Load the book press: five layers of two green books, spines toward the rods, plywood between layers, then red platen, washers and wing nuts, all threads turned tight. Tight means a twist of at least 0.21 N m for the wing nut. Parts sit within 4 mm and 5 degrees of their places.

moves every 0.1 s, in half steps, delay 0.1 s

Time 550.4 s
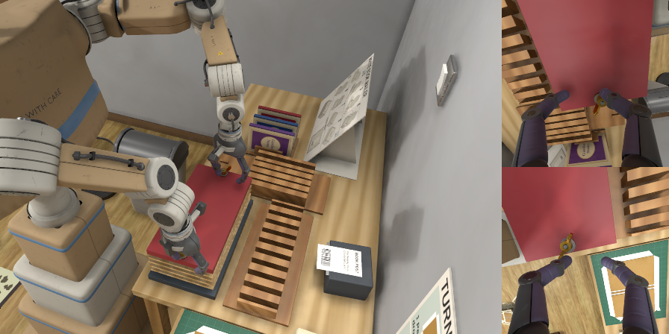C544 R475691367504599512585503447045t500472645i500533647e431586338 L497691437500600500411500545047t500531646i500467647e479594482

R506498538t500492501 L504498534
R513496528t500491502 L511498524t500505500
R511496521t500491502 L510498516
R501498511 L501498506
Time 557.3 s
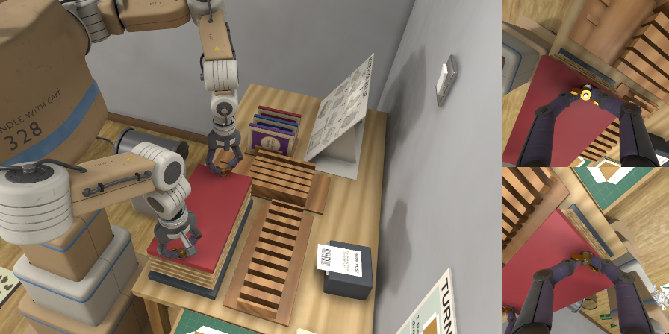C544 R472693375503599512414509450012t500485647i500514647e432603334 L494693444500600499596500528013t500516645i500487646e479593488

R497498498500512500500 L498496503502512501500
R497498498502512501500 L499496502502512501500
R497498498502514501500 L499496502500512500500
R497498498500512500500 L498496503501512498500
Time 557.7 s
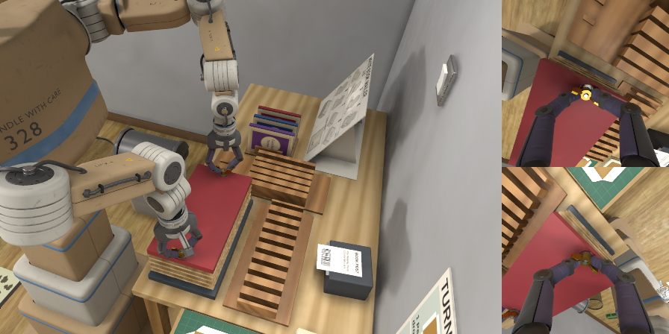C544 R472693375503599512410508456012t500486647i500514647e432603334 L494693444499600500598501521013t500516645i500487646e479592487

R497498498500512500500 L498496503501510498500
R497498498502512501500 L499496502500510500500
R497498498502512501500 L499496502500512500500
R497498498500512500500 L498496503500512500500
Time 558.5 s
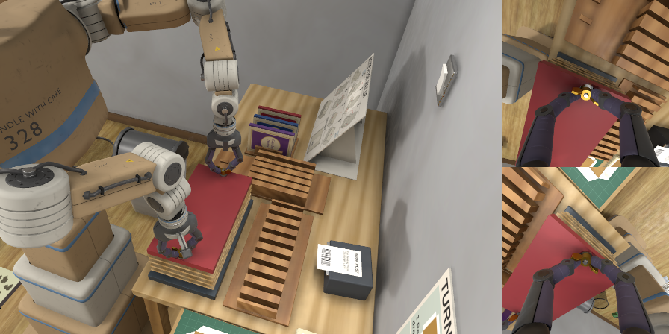C544 R472693375503599512408508461012t500486647i500514647e432604333 L493693444499600499599501516012t500516645i500487646e479592487

hold
R496498499500512500500 L497496500501514498500
R496498499502524501500 L497498500501524498500
R496496499502530504500 L497498500500530500500
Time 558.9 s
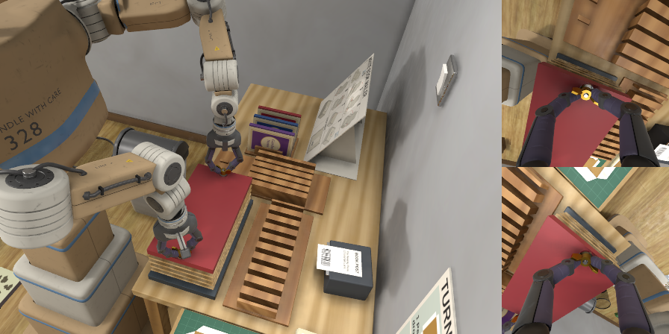C544 R472693375504599512406508466012t500486647i500514647e432604333 L493693444499600500599501511012t500516645i500487646e479592487

R496498499502530504500 L497496500500532500500
R497498500500530503500 L497496500500530500500
R496496499500532503500 L498498499500530500500e501508498
R496498499502532504500 L498498499500532500500
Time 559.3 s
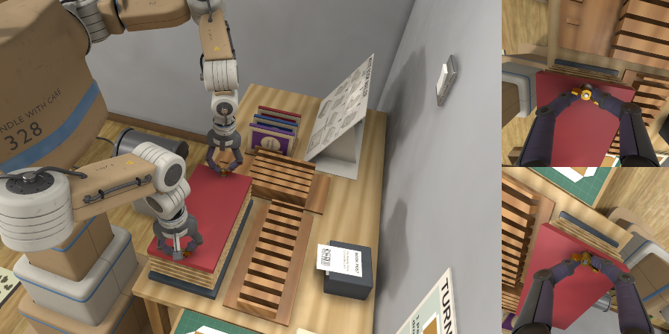C544 R472693375504599512401506486012t500486647i500514647e432605333 L493693445499600500600501491012t500516646i500487646e479591487

R496498499502530504500 L497496500500532500500
R497496500500492497500 L497498500500492500500
hold
hold
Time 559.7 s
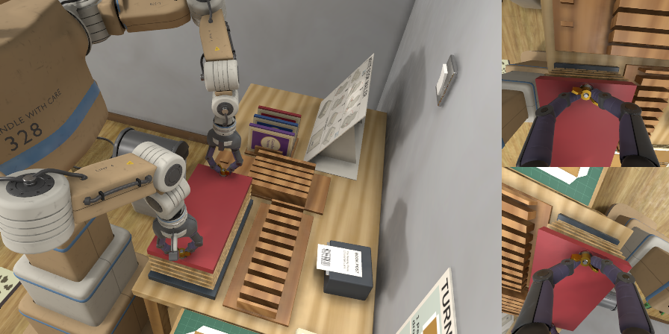C544 R472693375504599511401506489012t500485647i500514647e432606333 L493693445499600500599501485012t500516645i500487646e479592487

hold
hold
R496498499500514503500 L498496499500510500500
R496498499502526504500 L498496499500522500500
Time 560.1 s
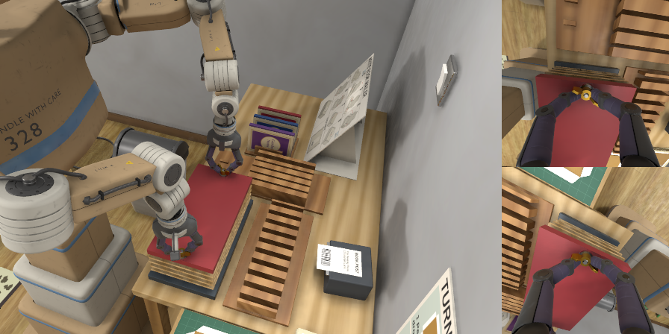C544 R472693375504599512401506489012t500485647i500514647e432606333 L493693445499600500599501486012t500516645i500487646e479593487

R497498500502532504500 L498498499500528500500
R496498499500496500500 L497496500500496500500
hold
hold
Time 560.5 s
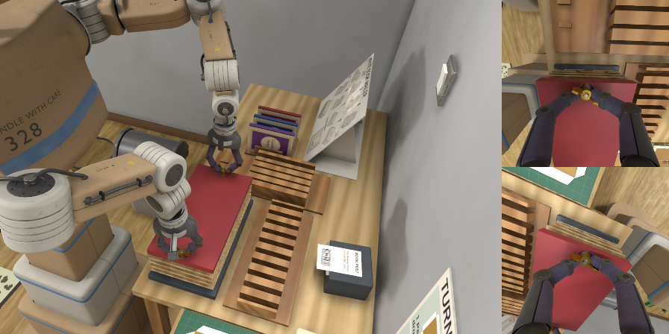C544 R472693375503599511400504492013t500485647i500514647e432606333 L493693445498600500598502480012t500516646i500487646e479592487

hold
hold
L497496500500512500500
L497496500500524500500
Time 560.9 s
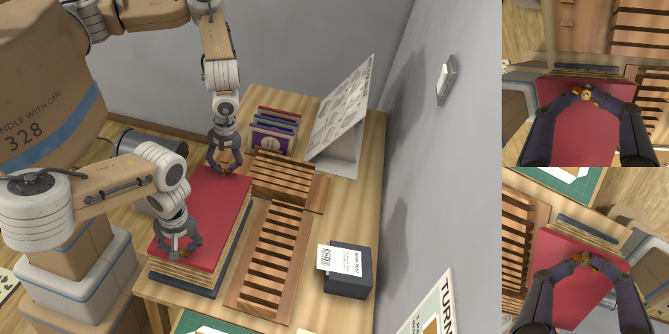C544 R472693375503599511400504492013t500485647i500514647e432606333 L493693445498600500598502480012t500516646i500487646e479593487

L498498499500530500500
L497498498500530500500
L496496499498530499500
L496496499498530499500
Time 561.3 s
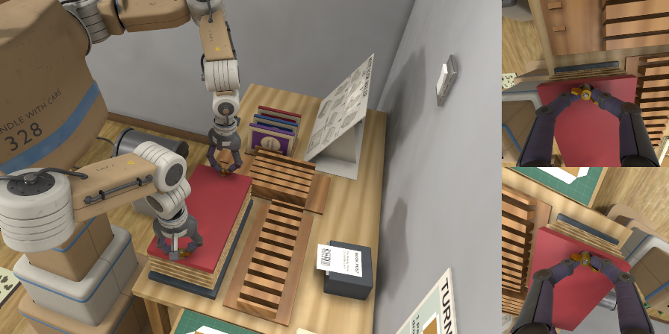C544 R472693375503599511400504492013t500485647i500514647e432606333 L493693445498600500592502462012t500516646i500487646e479592487

L497498498500524500500
L497498498500518500500e502512497
L497496498500514500500
L496496499500512500500
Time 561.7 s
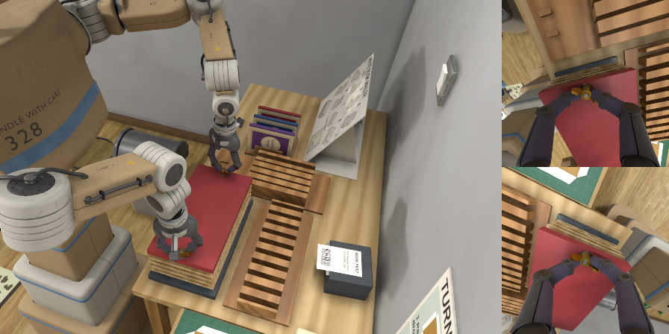C544 R472693375503599511400504492013t500485647i500514647e432606333 L493693445498600500586501449012t500516646i500487646e479592487

L497498498501512498500
L497498498501512498500
L497496498498512499500
L497496498498514499500
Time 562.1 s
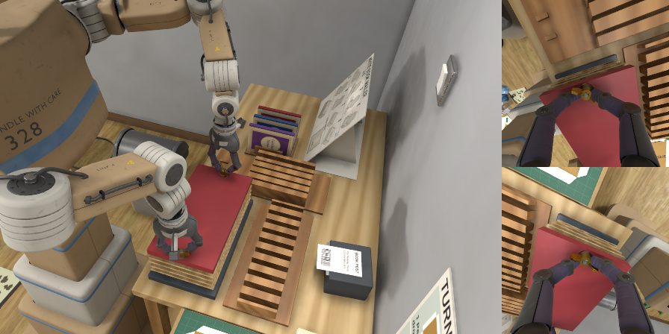C544 R472693375503599511400504492013t500485647i500514647e432606333 L494693445499600500583501444012t500516646i500487646e479592487

L497496498500514500500
L497496498500514500500
L497498498500512500500
L497498498500514500500
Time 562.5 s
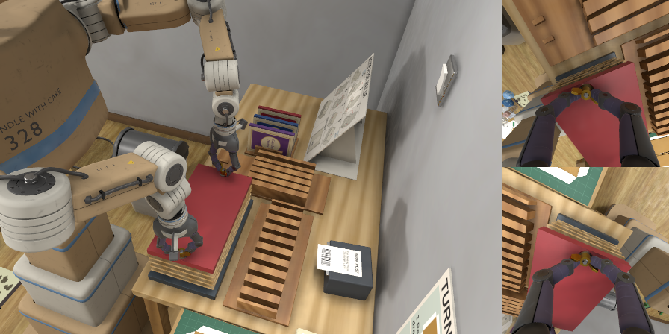C544 R472693375503599511400504492013t500485647i500514647e432606333 L494693445499600500578501437012t500516646i500487646e479592487

L497496498500520500500
L497496498500528500500
L496498499498532499500
L497496498498532499500e500504500
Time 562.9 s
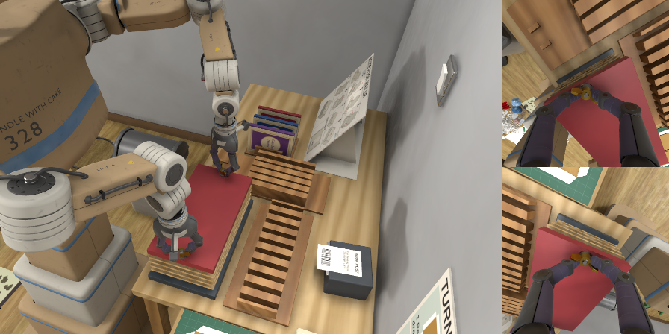C544 R472693375503599511400504492013t500485647i500514647e432606333 L494693445498600500569501427012t500516646i500487646e479592486

L497496498500532500500
L497496498500532500500e501508498
L497496498500532500500
L496498499500532500500
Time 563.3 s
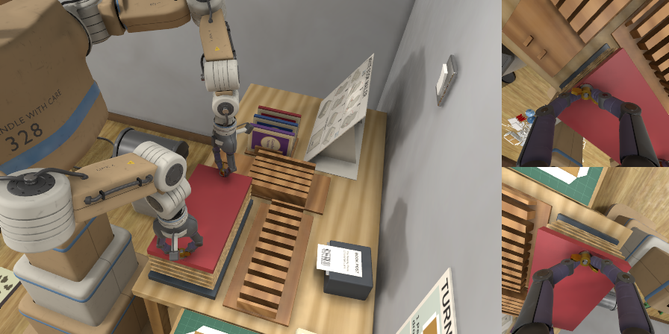C544 R472693375503599511400504492013t500485647i500514647e432606333 L494693445499600500552501415012t500516646i500487646e479592487

L496496499500526500500
L496496499498518499500
L497498498498514499500
L497496498500512500500
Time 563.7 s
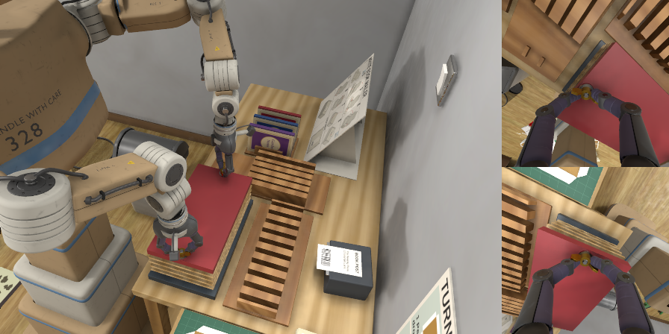C544 R472693375503599511400504492013t500485647i500514647e432606333 L494693445499600500540500408012t500516646i500487646e479592487

L497496498500512500500
L497498498500514500500
L496496499500514500500
L494496498500512500500
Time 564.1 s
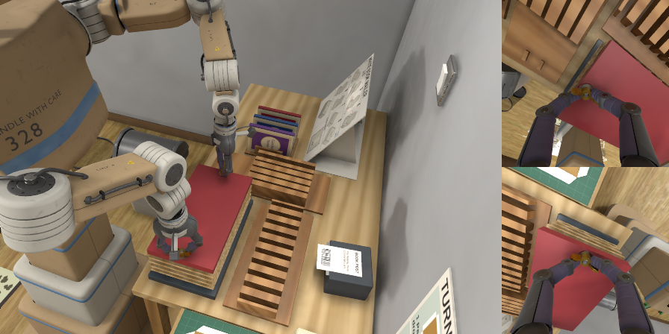C544 R472693375503599511400504492013t500485647i500514647e432606333 L494693445499600500533500406012t500516646i500487646e479592487

L495498496500512500500
L495496496500514500500
R496496499500500500500 L496496499500498500500
hold
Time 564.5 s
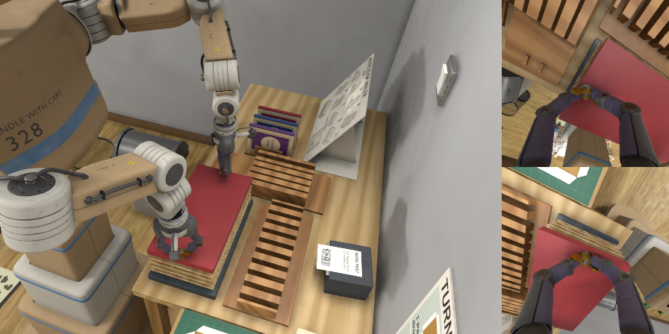C544 R472693375503599511400504492013t500485647i500514647e432606333 L494693445498600500527501404012t500516646i500487646e479591486

hold
hold
hold
L496496499500512500500
L496496499500524500500
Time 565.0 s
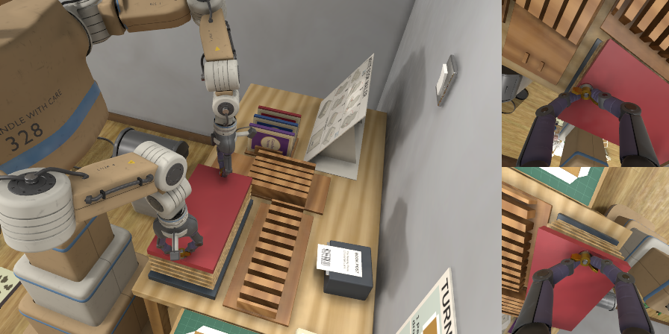C544 R472693375503599511401504491013t500485647i500514647e432606333 L494693445498600500530501405012t500516646i500487646e479592487

L496496499500530500500e502510501
L496496499498530499500
R496496499500500500500 L496496499500498500500t500487495i500520491e501500493
hold
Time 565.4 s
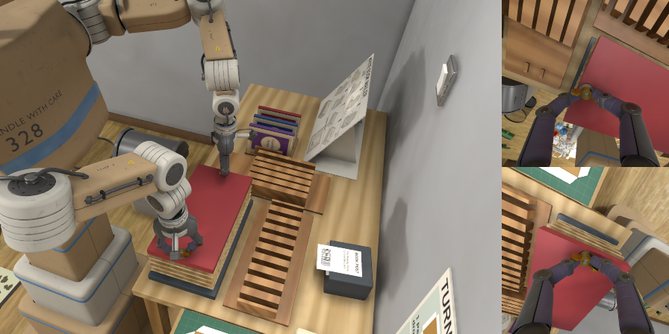C544 R472693375503599511401504491013t500485647i500514647e432606333 L494693445499600500515500401014t500517646i500487647e479592488

hold
hold
hold
Rt500515494i500481492 Lt500488496i500517493
R496498499500500500500t500506498i500492497 L496496499500502500500t500495498i500507497
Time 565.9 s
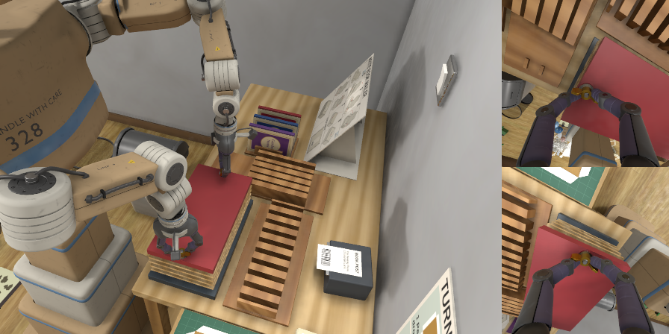C544 R472693375503599511401504490012t500485647i500514647e432606333 L494693445498600500522501402013t500517646i500487647e479592487

R496498499501498498500t500499500i500501500 L496496499500500500500t500501500i500499500
R496496499501496498500t500497500i500503500 L496496499500498500500t500503500i500497500
R496492499500496500500t500495500i500505500 L496492499501496498500t500505500i500495500
R496486499500494500500t500487498i500514499 L496486499501496498500t500514500i500484500
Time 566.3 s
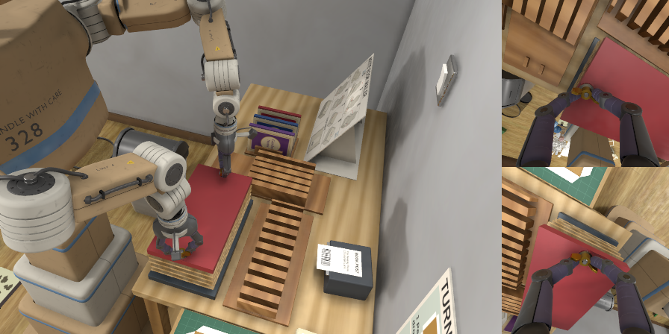C544 R472693375503599512401505487017t500482648i500516647e432606333 L494693445498600500524501403016t500518646i500486647e479592487

R497476498t500485498i500516499 L497474498500496500500t500515499i500483499
R497466498498498499500t500490499i500512499 L497464500i500488499
R494454498t500498500i500504500e499458502 L496454502t500501500i500496500
R489444501t500502500i500499500e497452498 L490446503t500496500i500501500
